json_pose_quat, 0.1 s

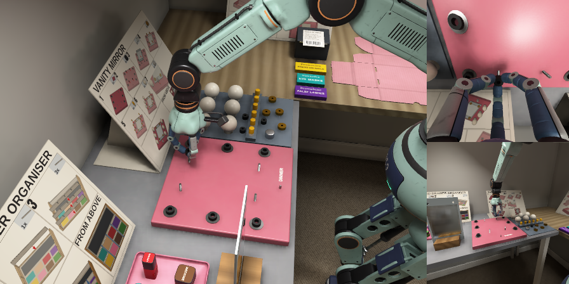R 600 53 70, 1 -1 -100, 50 86 0, 12, tips 0 -13 146, 13 7 146, -12 7 146. Base. Camera 407 822 841, 12 -72 -68, -99 -17 1
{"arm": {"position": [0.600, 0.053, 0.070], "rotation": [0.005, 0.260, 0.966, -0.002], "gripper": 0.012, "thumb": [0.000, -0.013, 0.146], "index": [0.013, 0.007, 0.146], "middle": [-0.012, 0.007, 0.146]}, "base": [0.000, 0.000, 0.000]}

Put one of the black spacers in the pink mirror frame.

{"arm": {"position": [0.600, 0.053, 0.063], "gripper": 0.000, "thumb": [0.000, -0.005, 0.142], "index": [0.002, 0.000, 0.141], "middle": [-0.002, 0.002, 0.141]}}
